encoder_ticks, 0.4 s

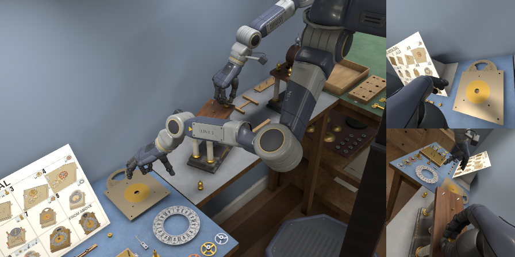R joints 12 70 -103 80 73 -37 -1, 438 116 1039, -1 1 -100, 28 96 0, 3, tips 23 39 122, 23 54 123, 5 60 126, -10 43 56, -22 42 51. L joints 89 59 -100 80 36 -45 39, 468 508 992, 0 0 -100, -87 -49 0, 96, tips 13 16 122, 22 -115 120, 4 -116 123, -14 -114 119, -21 -38 54. Torso joints 796. Base. Camera -210 1108 1889, 49 -60 -63, -80 -59 -7
2180,2848,879,2961,2880,1623,2036,3,23,39,122,23,54,123,5,60,126,-10,43,56,-22,42,51,3057,2714,909,2959,2463,1537,2495,96,13,16,122,22,-115,120,4,-116,123,-14,-114,119,-21,-38,54,796,0,0,2048

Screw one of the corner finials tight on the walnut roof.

2138,2818,974,2815,3168,1478,1491,11,23,35,122,23,58,124,5,63,126,-10,43,56,-21,41,51,3056,2715,910,2956,2465,1538,2493,96,13,16,122,22,-117,119,4,-117,124,-14,-115,119,-21,-37,55,795,0,0,2048
